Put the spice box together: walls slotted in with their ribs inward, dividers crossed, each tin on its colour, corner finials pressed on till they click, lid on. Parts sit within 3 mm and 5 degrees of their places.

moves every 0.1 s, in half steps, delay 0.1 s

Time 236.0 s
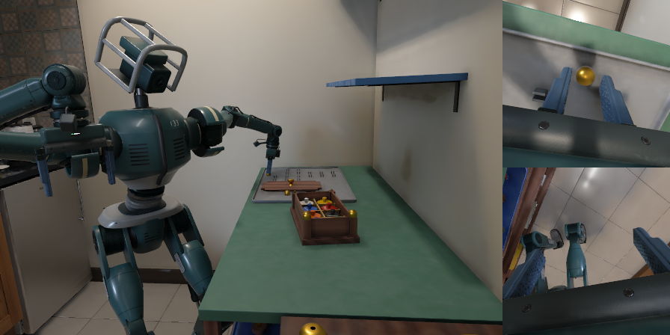C512 R411547422500600501420500440110e341518424 L520608687483599502512500599035e476530639

hold
L500502500
L500500500500500500464
hold
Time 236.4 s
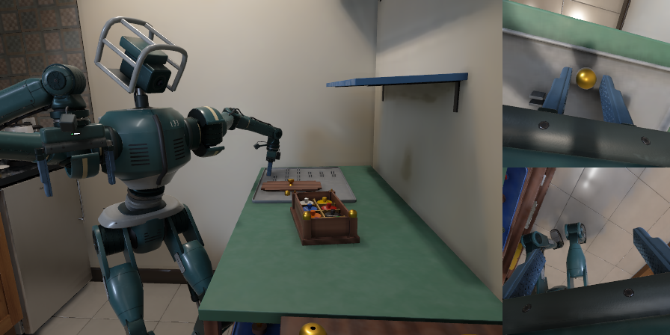C512 R411547421500600501420500440110e341518424 L520610687483599502512500599035e476531639

hold
hold
hold
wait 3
L500484500
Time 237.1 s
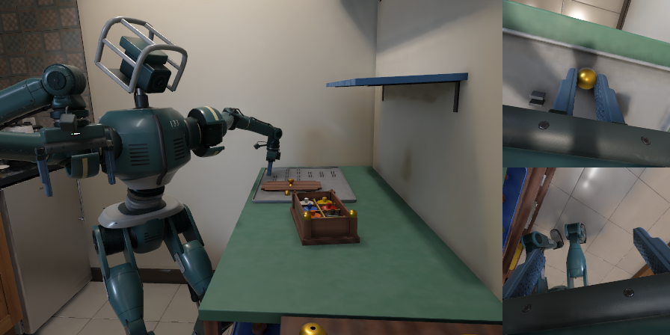C512 R411547422500600501420500440110e341518424 L520610687483599502512500599022e476531639

L501468496
L510464472
L522470443
L534476414500498500500
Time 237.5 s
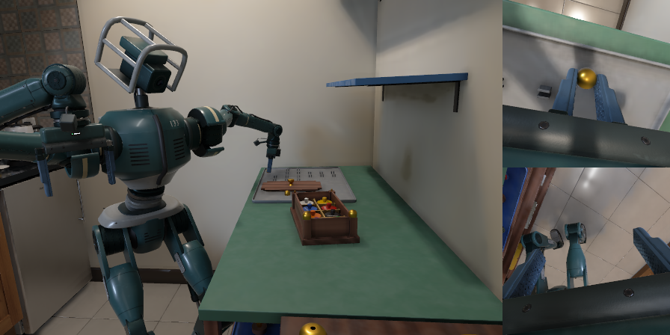C512 R411547422500600501420500440110e341518424 L521603683483599503512499599022e473524638

L540482393498496501500e499454492
L543486384498496501500
L545486383499496498500
L545486383499496498500
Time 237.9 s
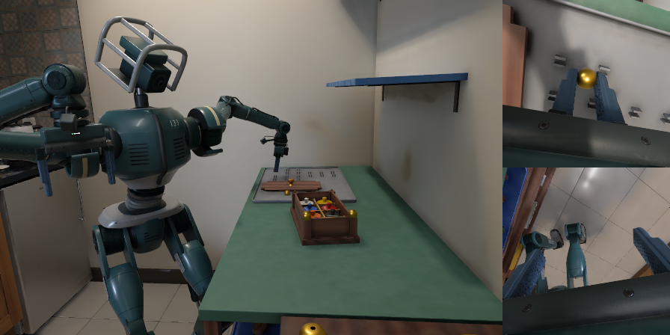C512 R411547421500600500420500440110e341518424 L530599659483599502510499600022e474515636

L545486383498496501500
L545486383498496501500
L545486383
L545486383498496501500
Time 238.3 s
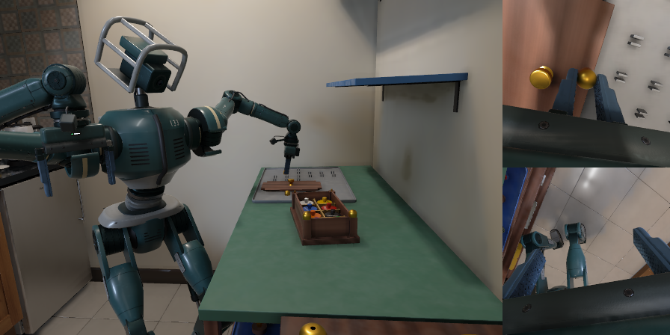C512 R411547422500600501420500440110e341518424 L540596633483599502507499600022e482511633

L545486383
L545486383500496500500
L545486383499496498500
L543486384
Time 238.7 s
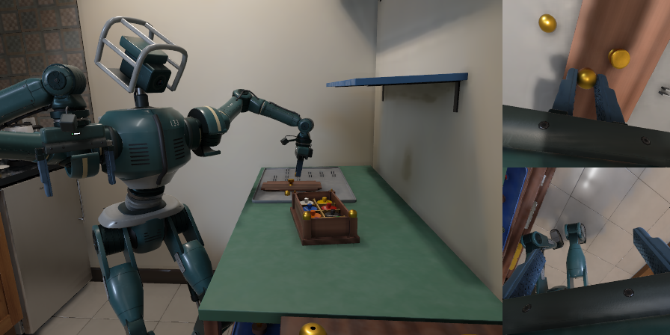C512 R411547422500600501420500440110e341518424 L550593607483598502504499600022e495512629

L543486384498496501500
L545486383
L545486383500496500500
L543486384499496498500
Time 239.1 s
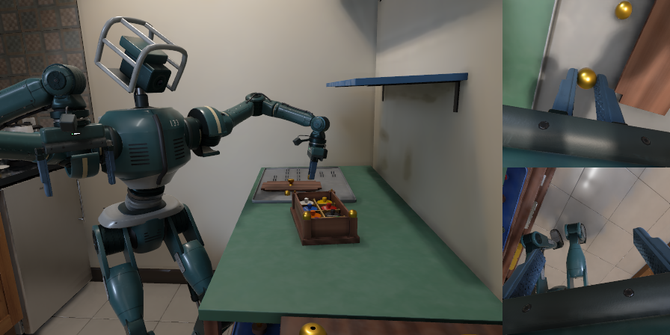C512 R411547422500600501420500440110e341518424 L560589581483598501502500600022e512519620

L544486386499496498500
L541486391
L538488400500498500500
L527492425
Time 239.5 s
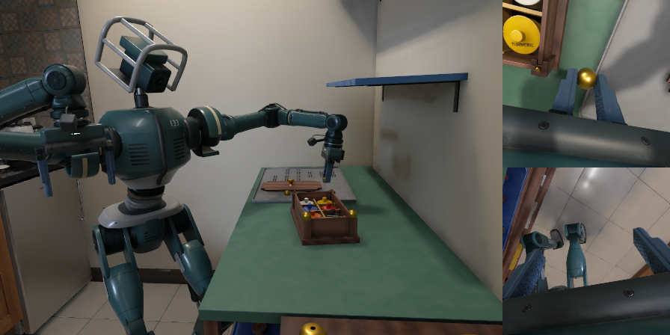C512 R411547421500600501420500440110e341518424 L570586557483599501500499600022e527534606

L517496453
L509498481
hold
L500500500498498501500
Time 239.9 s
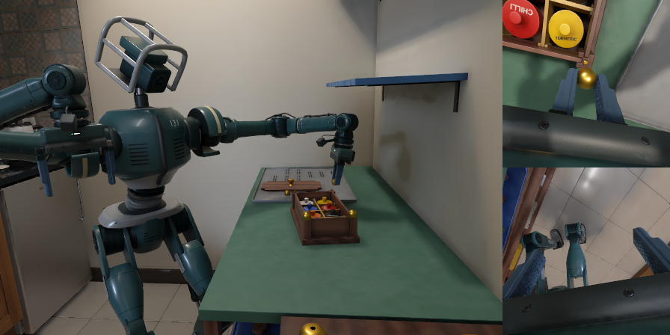C512 R411547421500600501420500440110e341518424 L573585548483599500499499600022e530538601

hold
L500500500500500500500
L498500501
L487502498
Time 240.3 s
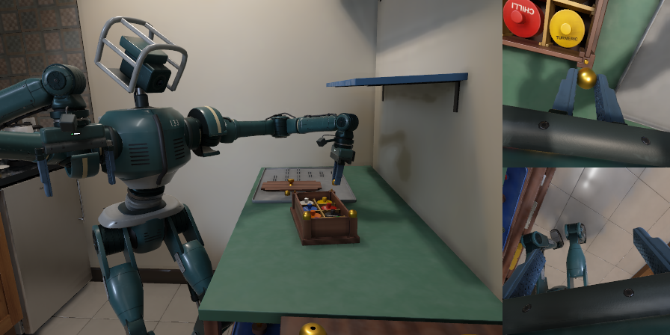C512 R411547421500600501420500440110e341518424 L573585548483599500498500600022e530538601

L478504496
L482506497
L493510498
L498514501
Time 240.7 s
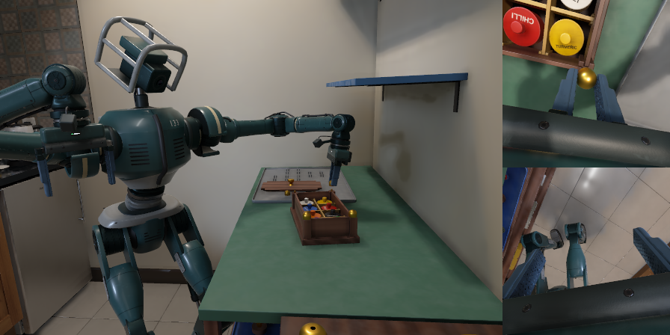C512 R411547422500600501420500440110e341518424 L570586547483599500498500600022e529537603

L500514500
L500512500
L500510500
L500508500
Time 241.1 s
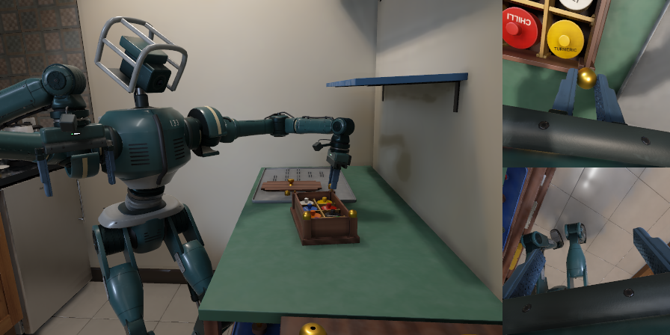C512 R411547421500600501420500440110e341518424 L570589547483599500498500600022e529537603

L500508500
hold
hold
L500508500
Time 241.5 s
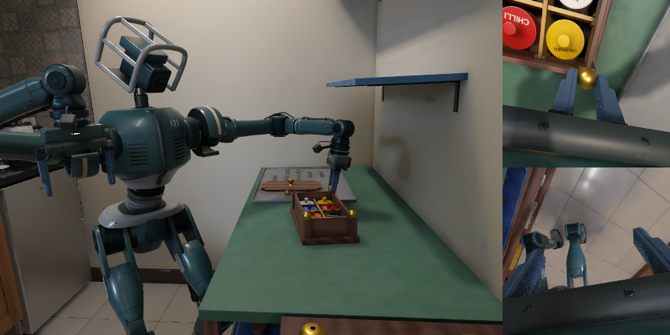C512 R411547421500600501420500440110e341518424 L570591547483599500498500600022e529537603

L500516500
L501524502
L501530502
L501532502
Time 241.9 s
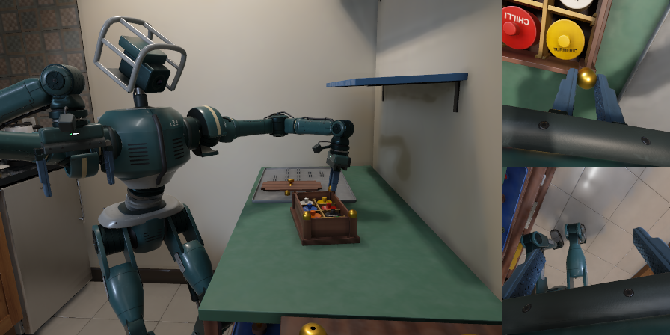C512 R411547421500600501420501440110e341518424 L570591547483599499498501600023e529537603

hold
hold
hold
L501512502
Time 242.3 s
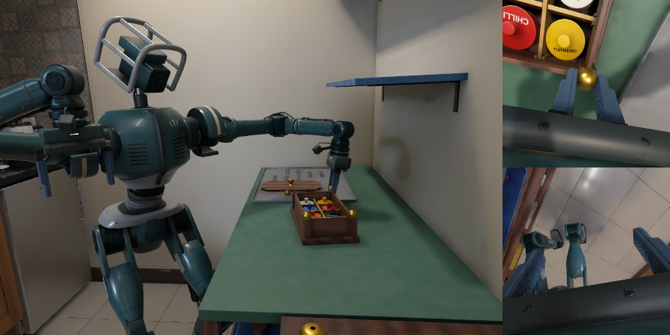C512 R411547421500600501420501440110e341518424 L570592547483599499498501600022e529537603

L501502502503500501510
L501500502502500499500
hold
hold
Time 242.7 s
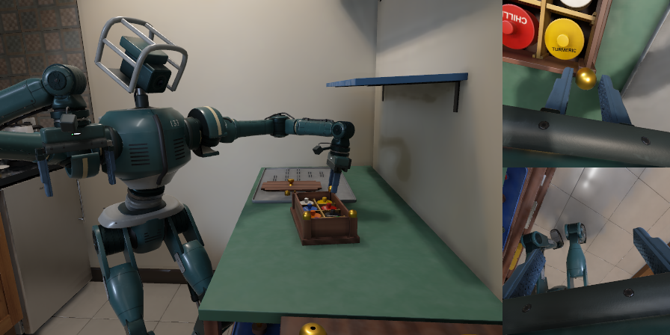C512 R411547422500600501420500440110e341518424 L570592547483599500498500600032e529538603

hold
hold
L499484498
L498470501
L494460506
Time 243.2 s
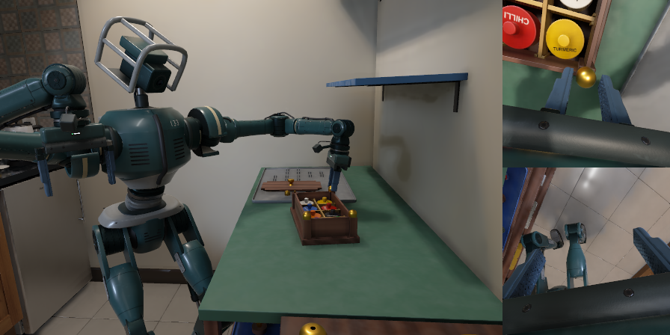C512 R411547421500600501420500440110e341518424 L570588547483599500498500600032e529537603

L489458518500502500500
L475476541500504500500
L459500563500506500503e457452558
L447520579500506500500
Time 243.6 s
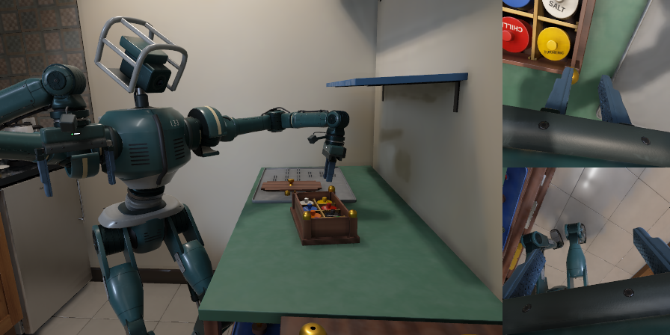C512 R411547421500600501420500440110e341518424 L564583556484599501501499600035e523530611

L442532588501506502500
L439536593501508502500
L441536592500508500500
L441536592500506500500e425460542
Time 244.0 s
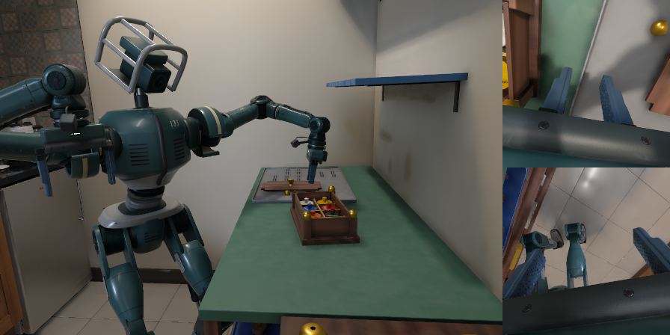C512 R411547421500600501420500440110e341518424 L550591576484599502507499600035e507516623

L442534590501508502500
L445532585501508502500
L451530576500506500500
L463522556500504500500
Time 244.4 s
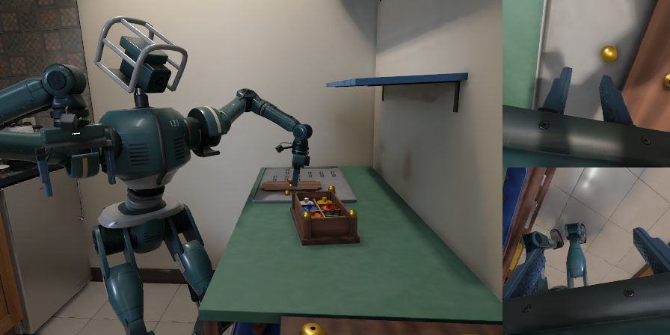C512 R411547421500600501420500440110e341518424 L538599594483599502512500599035e492510629

L479512532
L492506515
hold
hold
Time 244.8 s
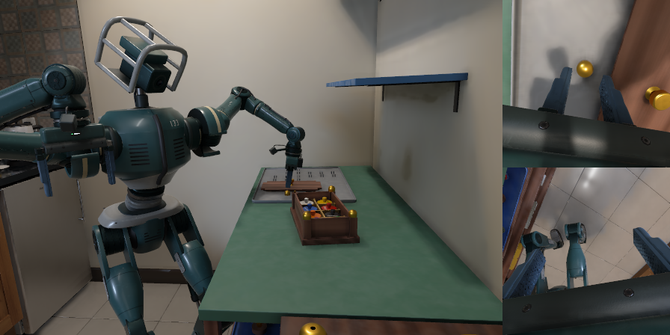C512 R411547422500600501420500440110e341518424 L535600598483599502512500599035e489509630

hold
L497508499
L496518499
L496528499
L497534499
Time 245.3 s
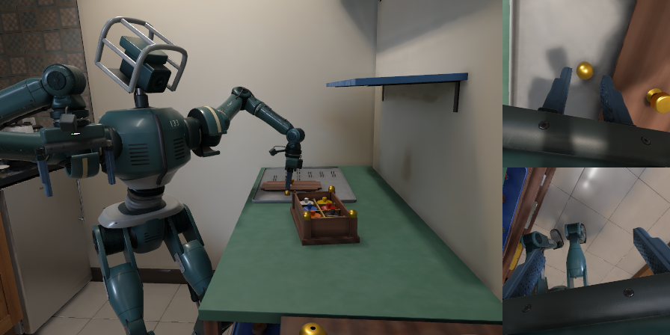C512 R411547421500600501420500440110e341518424 L535603598483599502512500599035e490509630

L497530499
L500522500
L500512500
hold
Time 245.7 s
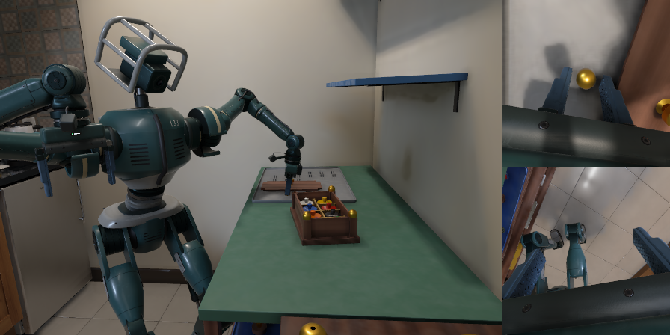C512 R411547422500600501420500440110e341518424 L534609598483599502512500599035e493511629

hold
L500500500500500500464
hold
hold
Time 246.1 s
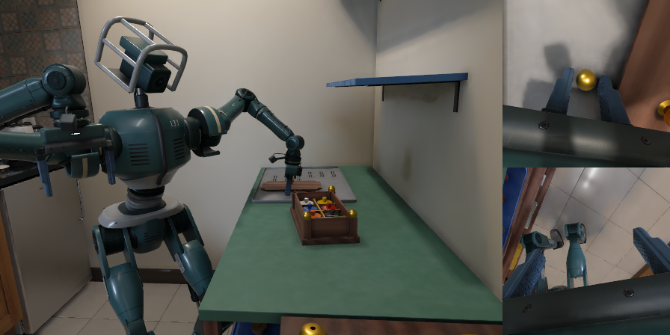C512 R411547421500600501420500440110e341518424 L534609598483599502512500599023e493511629

hold
hold
hold
L500482500
L501466491e487496504
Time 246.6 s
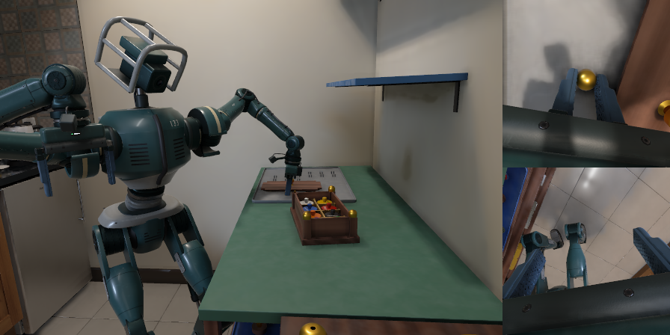C512 R411547422500600501420500440110e341518424 L534608598483599502512500599022e492510630

L504458461500498500500e500502500
L508458426500494500500
L511458402501492502500
L513456387498492501500
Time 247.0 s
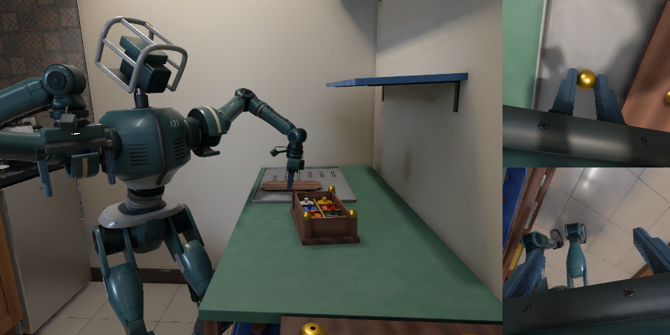C512 R411547422500600501420500440110e341518424 L536598584483598502509499600022e496511628

L511454381498492501500
L511454383500490500500
L513458387500490500500
L510466398498492501500
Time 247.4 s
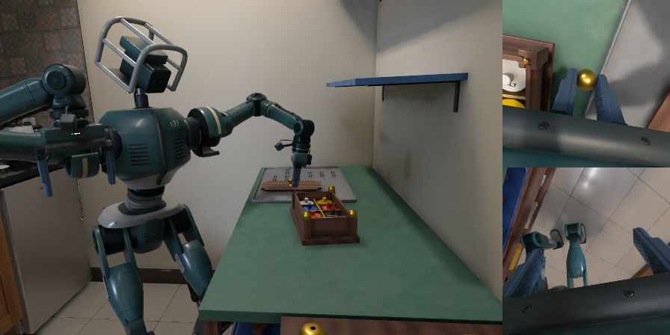C512 R411547421500600501420500440110e341518424 L539588558483598501502499600022e511519621

L507478422498494501500
L505490450
L502496479500498500500
hold
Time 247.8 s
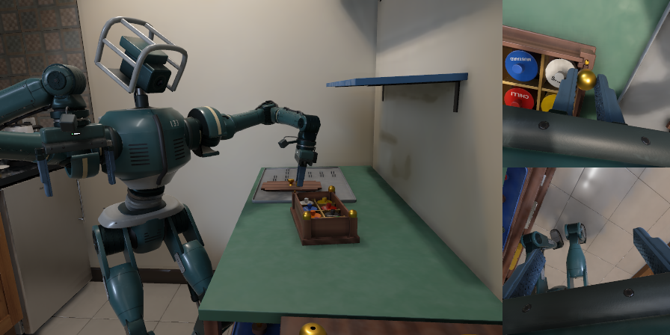C512 R411547421500600501420500440110e341518424 L540585546482598500499499600022e519526614

L500500500
hold
L498500501
L488502502
L478502503499500498500
L482506502
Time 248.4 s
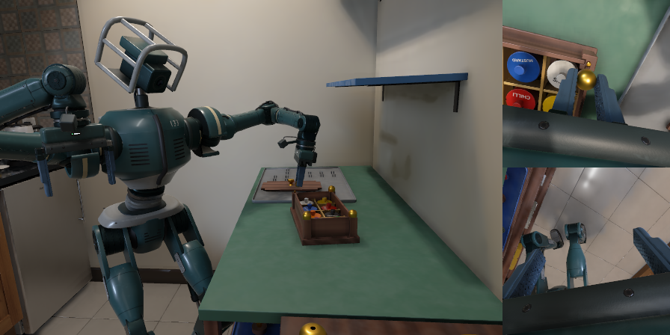C512 R411547421500600501420500440110e341518424 L538585547483598500499499600022e518524615

L490510501
L496514501
L500514500
L500514500
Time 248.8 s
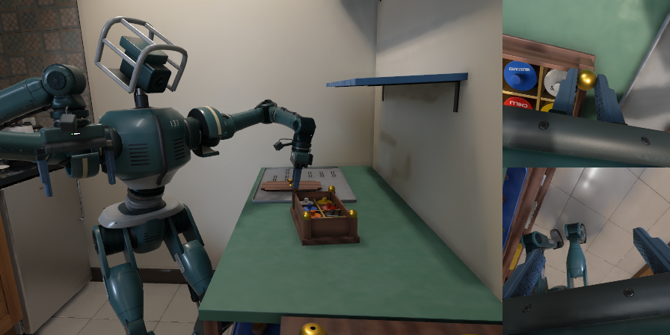C512 R411547422500600501420500440110e341518424 L536588547483599500499500600022e518524616

L500512500
L500510500
L500506500
hold
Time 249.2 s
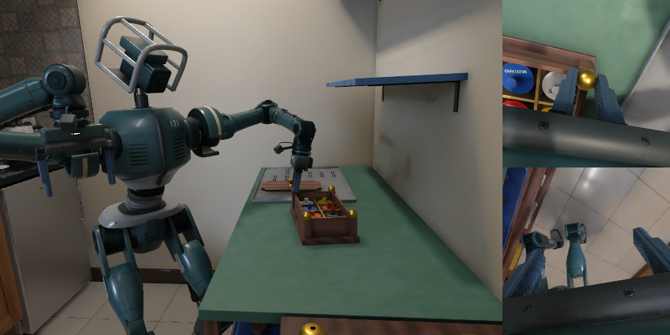C512 R411547422500600501420500440110e341518424 L536590547483599500499500600022e518524616

L500500500
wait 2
L500508500
L500516500
L500520500
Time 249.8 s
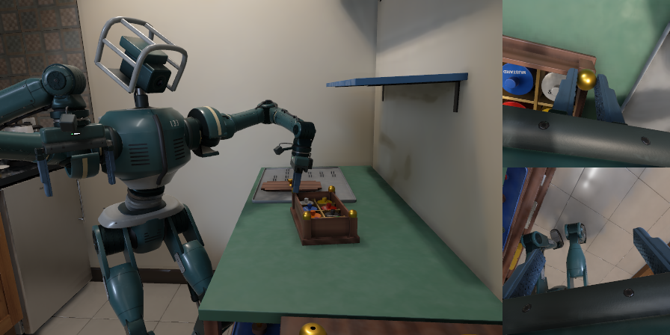C512 R411547422500600501420500440110e341518424 L536591547483599500499500600022e518524615

L500528500
hold
hold
hold
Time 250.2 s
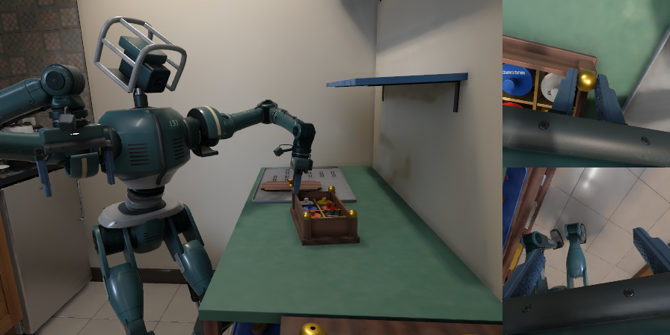C512 R411547422500600501420500440110e341518424 L536592547484599500499500600023e518524615

L501510502
L501502502500500500510
L498500501
L498500501
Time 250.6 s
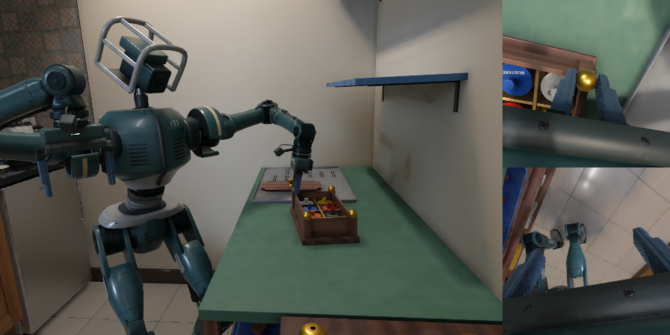C512 R411547422500600501420500440110e341518424 L536592547484599500499500600032e518524615

hold
L500498500
L500486500
L502474499500500500479e499506503
L504474499
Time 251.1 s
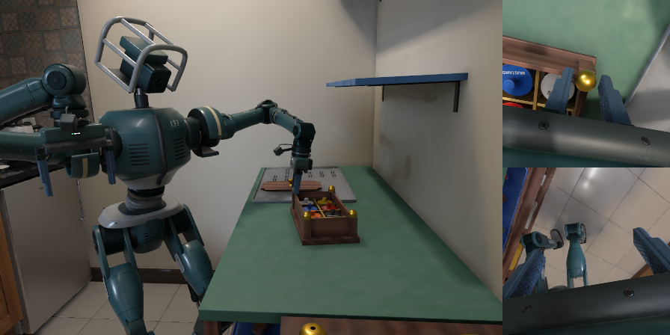C512 R411547421500600501420500440110e341518424 L536590547484599500499500600032e518524616

L504480501500500500468
hold
L500502500
L499510498
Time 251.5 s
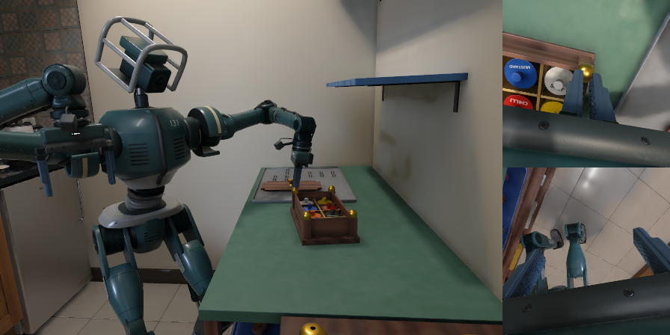C512 R411547422500600501420500440110e341518424 L537586547484599500499500600000e517525616

L500516500
L500522500
L500528500
hold
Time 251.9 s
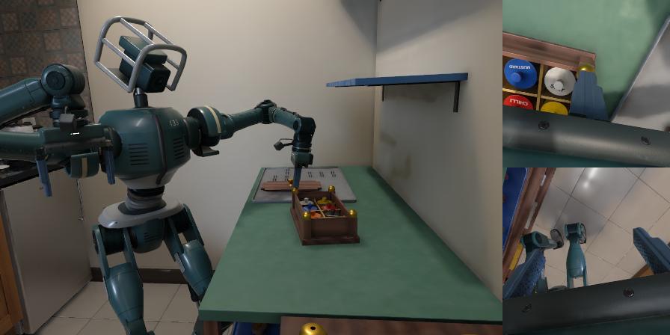C512 R411547421500600501420501440110e341518424 L537587547484599499498501600000e518524616

hold
hold
L500510500
L500494506503502501510
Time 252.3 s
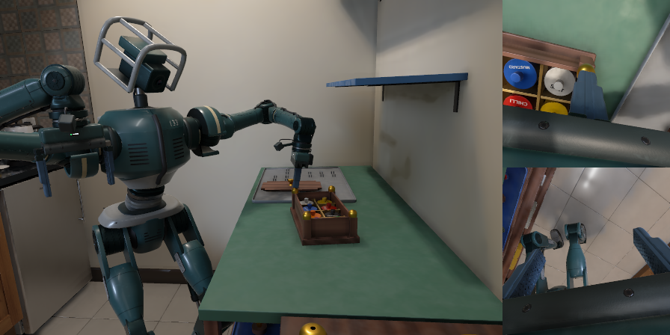C512 R411547422500600501420500440110e341518424 L537587547484599499498500600000e518525616

L501482529500510500509
L502476560498522501518
L506492592500532500500
L508510613500538500523
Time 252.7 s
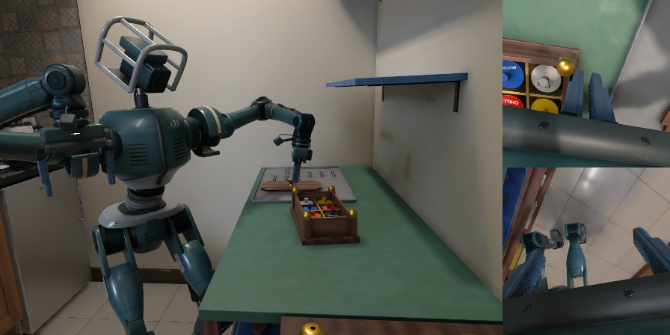C512 R411547421500600501420500440110e341518424 L537584559483599502514500599017e509518622

L508518623500540500500e428466537
L508520623502542499516e431478534
L509522623502542499500
L509522623502542499503
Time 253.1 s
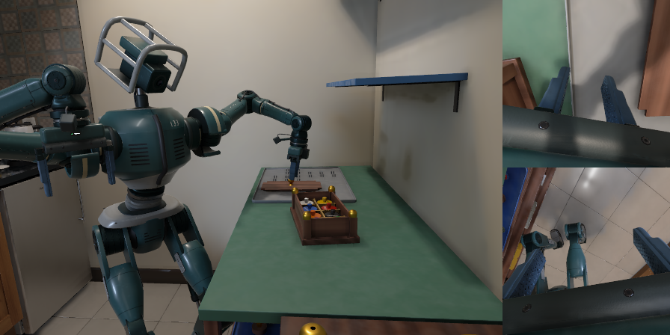C512 R411547422500600501420500440110e341518424 L539589587485599507543500590042e493512630

L508522623502542499500
L507522622503542501500
L507520615501542502500
L508518604500538500500e472508511
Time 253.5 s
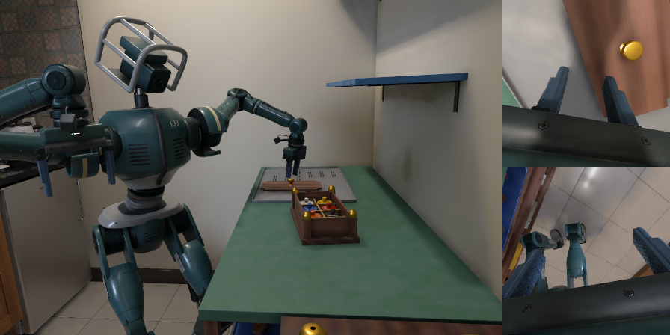C512 R411547421500600501420500440110e341518424 L541594613487599511569501572043e484510633

L506514578502528499500e480508509
L504508547502516499500e489508506
L502502520502508499500
L502500506
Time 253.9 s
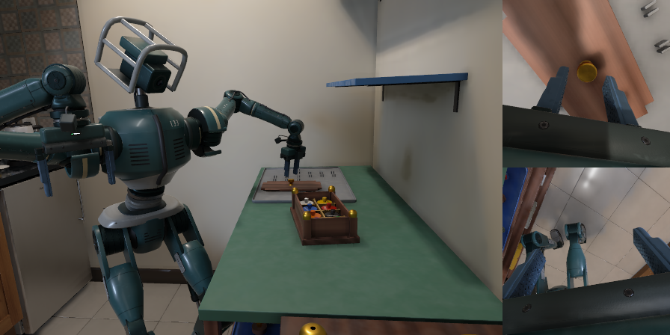C512 R411547422500600501420500440110e341518424 L541596625490599513579500562043e480512634

hold
hold
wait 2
L499500498
hold
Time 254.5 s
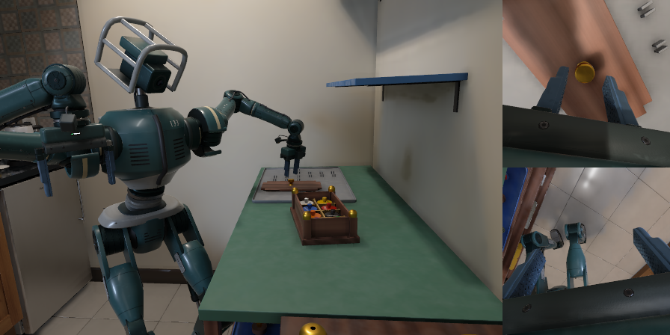C512 R411547422500600501420500440110e341518424 L541596625490598514579500561043e481512634

hold
hold
L500510500498500501500
L502520499
L502530499
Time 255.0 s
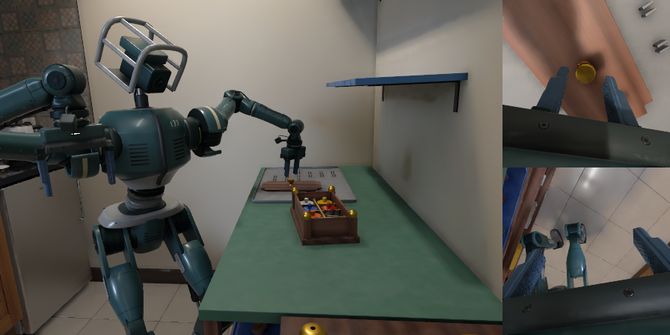C512 R411547421500600501420500440110e341518424 L541597625489599513579500561043e481513634

L500536500
L500532500
L499522498
L499510498
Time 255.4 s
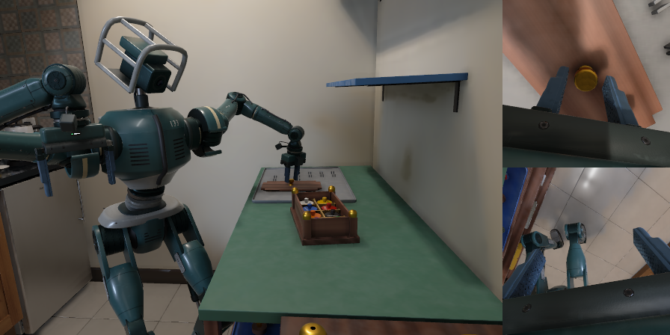C512 R411547422500600501420500440110e341518424 L542604625489599513579500561043e484514634

hold
hold
L500500500500500500460
L501500502500500500460
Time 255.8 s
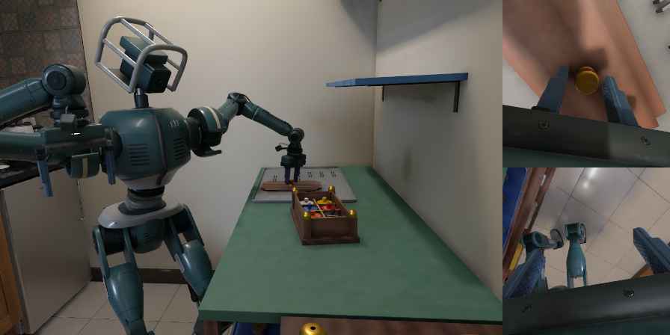C512 R411547422500600501420500440110e341518424 L542605625489599513579500561041e484515634

L501500502500500500460
L500500500
hold
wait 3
L500486500
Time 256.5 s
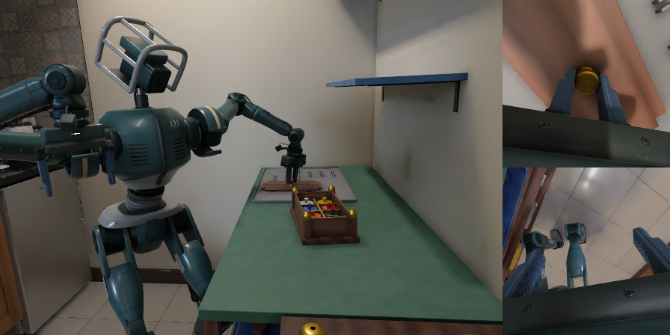C512 R411547422500600501420500440110e341518424 L542605625489599513579500561026e484515634

L500470494500502500500
L504456472500510500500
L507448443500520500500
L510448417500530500500
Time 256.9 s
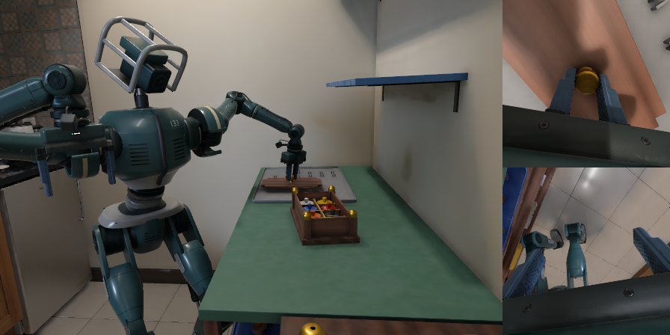C512 R411547422500600501420500440110e341518424 L542598621490599514582500557026e483512633

L510450398500538500500
L510452392500540500500e533506492
L511452394498540501500
L512452393498540501500
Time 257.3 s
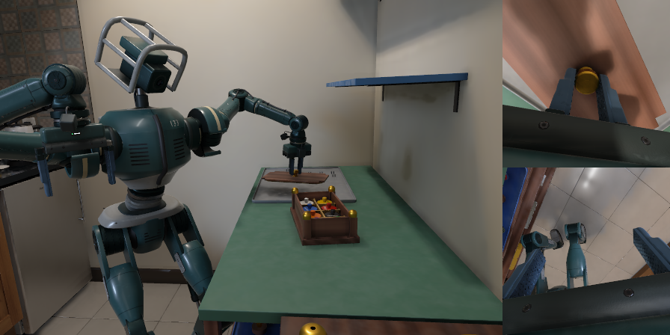C512 R411547421500600501420500440110e341518424 L544587599495599516595500531026e490512631

L510454392500540500500
L511466388500540500500
L512480385498542501500
L511492383498544501500
